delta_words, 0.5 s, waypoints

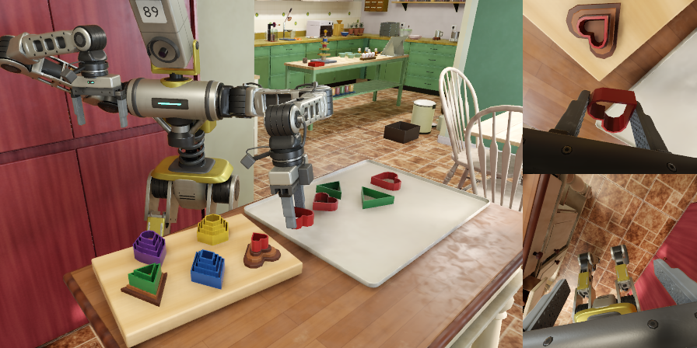R -418 294 1022, 0 100 0, -99 0 16, 110. L 77 417 739, 16 98 -7, 40 0 92, 52. Base. Camera 546, 0 40 92, 100 -1 0

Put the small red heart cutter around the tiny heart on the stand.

R right 0 L left 82 down 6 near 11 ccw 8 close 4 B500500500
